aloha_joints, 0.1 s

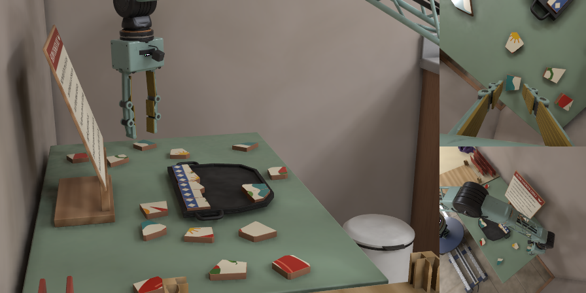R joints 2 59 63 0 58 3, 1029 -36 59, 0 0 -100, 9 100 0, 59. Torso joints 83. Base. Camera -219 1145 539, 61 -74 -30, -77 -63 -1
[0.037, 1.025, 1.107, 0.002, 1.013, 0.052, 0.34, 0.083, 0.000, 0.000, 0.000]

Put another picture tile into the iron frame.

[0.036, 1.023, 1.115, 0.001, 1.003, 0.053, 0.34, 0.083, 0.000, 0.000, 0.000]
